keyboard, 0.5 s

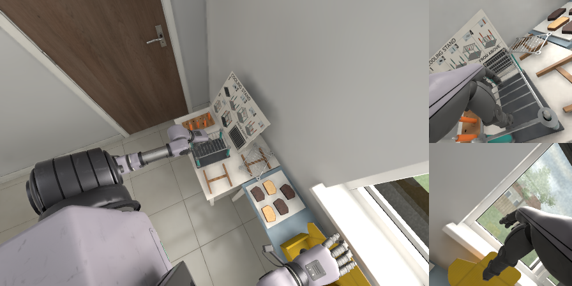R 339 594 -83, 65 74 16, 66 -65 37, 96, tips 15 -12 123, 26 105 124, 5 106 125, -16 106 122, -40 102 103. L -65 811 370, 1 100 0, -89 1 -45, 44, tips 14 -6 124, 24 -85 125, 5 -45 63, -12 -43 56, -28 -40 51. Base. Head 55 65. Camera 1722, 0 90 43, 100 0 0

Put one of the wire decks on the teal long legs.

L> f3 thumb -3 23 1 index 2 -22 2
